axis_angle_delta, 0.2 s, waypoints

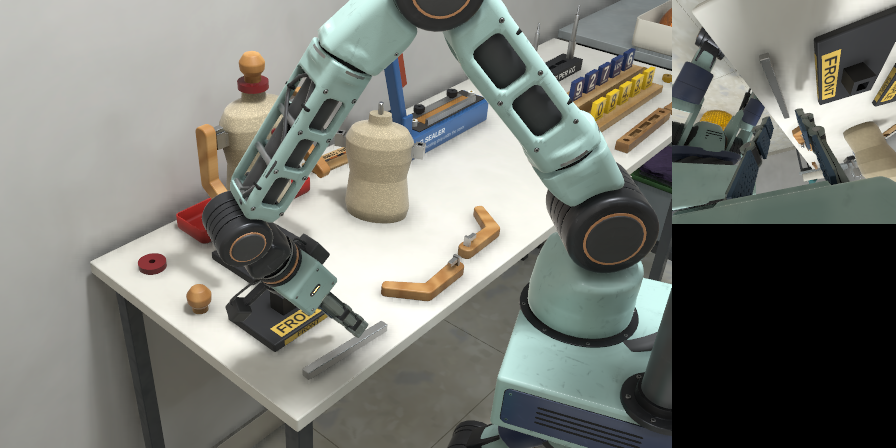R 340 48 77, -26 -54 -80, 90 -43 0, 42. Camera 28 842 799, 31 -77 -55, -92 -38 1

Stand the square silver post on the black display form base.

position: 0.3 0.8 -2.0; rotation: 0.82 -0.57 0.05 0.5
